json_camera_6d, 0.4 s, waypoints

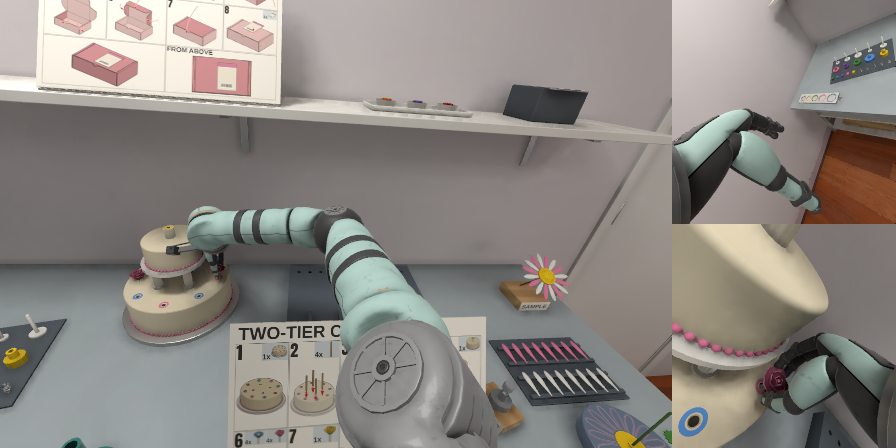R -316 115 756, -9 87 49, -23 -49 84, 30, tips 13 17 104, 20 59 105, 5 59 105. L -493 194 -205, -8 87 48, 91 26 -32, 81, tips 13 10 103, 18 -89 104, 3 -90 105. Base. Head -66 27. Camera 616, 8 -87 -48
{"right": {"position": [-0.316, 0.115, 0.756], "rotation": [-0.970, 0.037, -0.240, -0.226, -0.492, 0.841], "gripper": 0.030, "thumb": [0.013, 0.017, 0.104], "index": [0.020, 0.059, 0.105], "middle": [0.005, 0.059, 0.105]}, "left": {"position": [-0.493, 0.194, -0.205], "rotation": [0.409, -0.410, 0.815, 0.909, 0.265, -0.323], "gripper": 0.081, "thumb": [0.013, 0.010, 0.103], "index": [0.018, -0.089, 0.104], "middle": [0.003, -0.090, 0.105]}, "base": [0.000, 0.000, 0.000], "head": [-1.149, 0.468]}

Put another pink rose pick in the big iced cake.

{"right": {"position": [-0.317, 0.130, 0.764], "rotation": [-0.971, 0.040, -0.237, -0.225, -0.492, 0.841], "gripper": 0.026, "thumb": [0.013, 0.019, 0.104], "index": [0.020, 0.058, 0.105], "middle": [0.005, 0.058, 0.105]}, "left": {"position": [-0.494, 0.194, -0.204], "rotation": [0.410, -0.412, 0.814, 0.909, 0.263, -0.324], "gripper": 0.081, "thumb": [0.013, 0.010, 0.103], "index": [0.018, -0.089, 0.104], "middle": [0.003, -0.090, 0.105]}, "base": [0.000, 0.000, 0.000], "head": [-1.148, 0.468]}
